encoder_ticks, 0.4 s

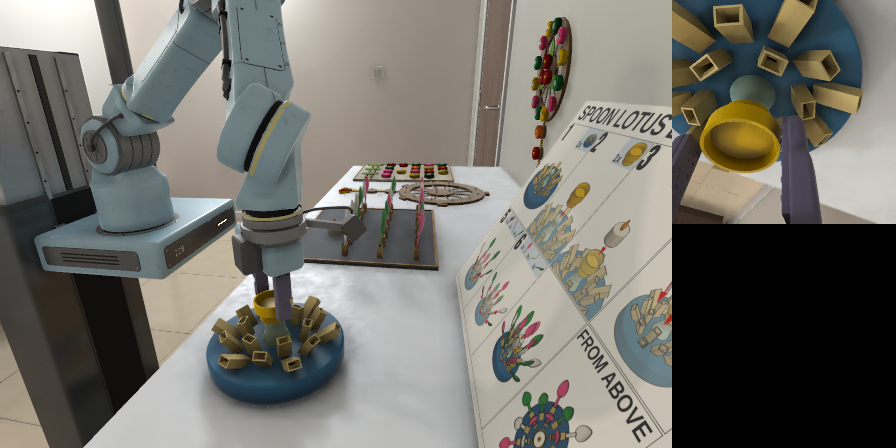R joints 11 51 -38 94 24 57 55, 513 -320 82, 0 0 -100, 70 -71 0, 56. Torso joints 519. Camera 663 -674 315, -21 92 -33, 98 21 -4
2179,2625,1617,3120,2316,2700,2669,56,519

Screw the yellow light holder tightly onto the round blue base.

2247,2576,1774,3134,2183,2627,2269,56,519
